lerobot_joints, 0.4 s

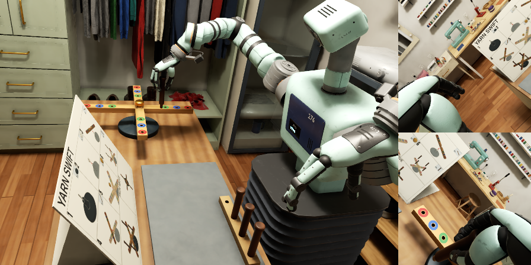R joints 106 96 -83 122 104 -73 69, 486 -289 220, 0 0 -100, 100 9 0, 11, tips 13 26 104, 20 50 106, 5 51 105. L joints 72 125 -33 107 143 -92 44, 381 431 371, 0 0 -100, -100 0 0, 81, tips 13 10 103, 18 -89 104, 3 -90 105. Torso joints 221. Base. Camera 647 684 626, -27 -83 -50, -96 24 13
{"right_j1.pos": 106.1, "right_j2.pos": 96.3, "right_j3.pos": -83.4, "right_j4.pos": 121.6, "right_j5.pos": 104.2, "right_j6.pos": -73.5, "right_j7.pos": 69.5, "right_grip.pos": 14, "right_thumb_x.pos": 13.0, "right_thumb_y.pos": 26.4, "right_thumb_z.pos": 104.2, "right_index_x.pos": 20.4, "right_index_y.pos": 49.8, "right_index_z.pos": 105.5, "right_middle_x.pos": 5.4, "right_middle_y.pos": 50.8, "right_middle_z.pos": 105.0, "left_j1.pos": 71.6, "left_j2.pos": 125.5, "left_j3.pos": -33.5, "left_j4.pos": 107.3, "left_j5.pos": 143.3, "left_j6.pos": -91.7, "left_j7.pos": 44.1, "left_grip.pos": 100, "left_thumb_x.pos": 12.7, "left_thumb_y.pos": 10.3, "left_thumb_z.pos": 103.3, "left_index_x.pos": 17.8, "left_index_y.pos": -89.0, "left_index_z.pos": 104.3, "left_middle_x.pos": 3.5, "left_middle_y.pos": -89.5, "left_middle_z.pos": 105.2, "t1.pos": 220.9, "forward.pos": 0.0, "left.pos": 0.0, "turn_left.pos": 0.0}

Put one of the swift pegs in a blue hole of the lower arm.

{"right_j1.pos": 101.8, "right_j2.pos": 97.7, "right_j3.pos": -83.6, "right_j4.pos": 107.0, "right_j5.pos": 104.6, "right_j6.pos": -72.2, "right_j7.pos": 61.5, "right_grip.pos": 0, "right_thumb_x.pos": 13.3, "right_thumb_y.pos": 33.8, "right_thumb_z.pos": 102.2, "right_index_x.pos": 19.5, "right_index_y.pos": 46.0, "right_index_z.pos": 104.4, "right_middle_x.pos": 5.0, "right_middle_y.pos": 46.7, "right_middle_z.pos": 103.3, "left_j1.pos": 71.6, "left_j2.pos": 125.5, "left_j3.pos": -33.4, "left_j4.pos": 107.3, "left_j5.pos": 143.3, "left_j6.pos": -91.8, "left_j7.pos": 44.2, "left_grip.pos": 100, "left_thumb_x.pos": 12.7, "left_thumb_y.pos": 10.3, "left_thumb_z.pos": 103.3, "left_index_x.pos": 17.8, "left_index_y.pos": -89.0, "left_index_z.pos": 104.3, "left_middle_x.pos": 3.5, "left_middle_y.pos": -89.5, "left_middle_z.pos": 105.2, "t1.pos": 220.9, "forward.pos": 0.0, "left.pos": 0.0, "turn_left.pos": 0.0}
